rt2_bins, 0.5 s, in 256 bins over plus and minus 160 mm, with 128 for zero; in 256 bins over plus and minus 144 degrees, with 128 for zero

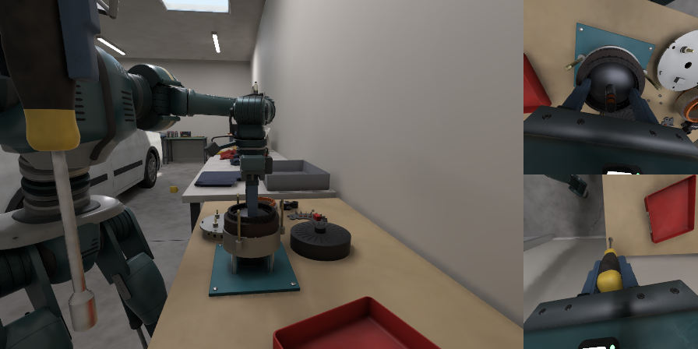R 469 -261 364, -1 1 -100, 76 66 0, 29. L 400 142 144, 0 1 -100, -51 86 1, 69. Base. Camera 648 -352 327, -40 89 -19, 91 41 0

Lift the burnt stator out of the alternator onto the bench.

0 128 128 128 128 128 128 255 129 128 195 128 128 128 74 128 128 128
